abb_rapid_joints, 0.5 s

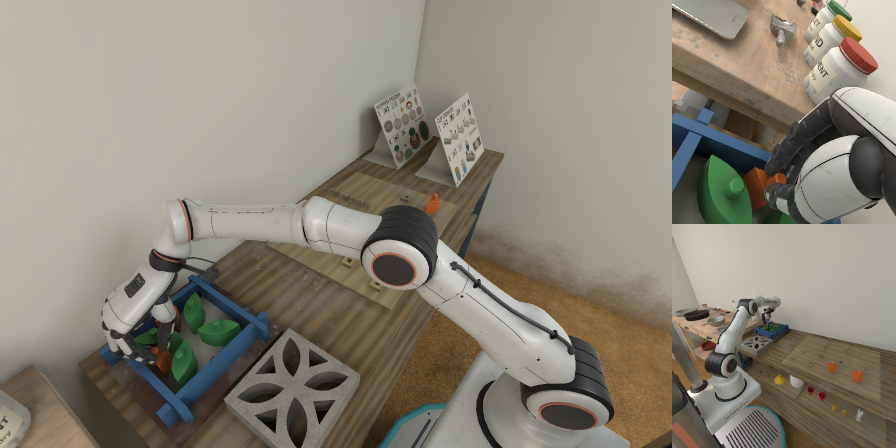R joints -23 49 55 21 75 -100, 691 423 102, -1 7 -100, 6 100 7, 5, tips 21 52 176, 34 78 178, 9 79 178, -14 61 79, -31 59 72. Torso joints 418. Base. Camera 165 440 736, 52 -58 -63, -74 -67 1
MoveAbsJ [-22.5,48.7,55.0,21.1,74.8,-99.8], vmax, fine, tool0;
g_MoveTo 4.9;
Set_thumb [21.3,52.1,176.5];
Set_index [34.0,78.0,178.1];
Set_middle [9.4,78.6,177.9];
Set_ring [-14.1,61.1,79.4];
Set_little [-31.2,59.5,72.4];
Set_torso [418.2];
Set_base [0.0,0.0,0.0];

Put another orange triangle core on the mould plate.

MoveAbsJ [-22.6,48.6,55.5,21.5,74.3,-100.0], vmax, fine, tool0;
g_MoveTo 10.7;
Set_thumb [21.0,48.2,176.8];
Set_index [34.3,81.4,178.4];
Set_middle [9.5,81.7,178.0];
Set_ring [-14.3,61.5,79.0];
Set_little [-30.7,59.4,72.5];
